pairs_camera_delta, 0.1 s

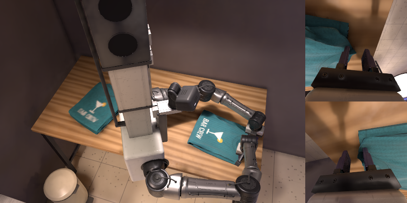R 526 322 1507, 14 64 76, -88 -27 39, 35. L 606 212 1584, 16 64 75, 88 26 -41, 35. Base. Camera 1450, -6 -61 -79

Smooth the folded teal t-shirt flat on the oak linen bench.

R: position x=+6 y=+2 z=-1 rotation rx=-0.7 ry=+1.0 rz=-0.7 grip=-1 | L: position x=+4 y=+3 z=+0 rotation rx=-0.7 ry=+1.0 rz=-0.7 | base forward=+0 left=+0 turn_left=+0.0
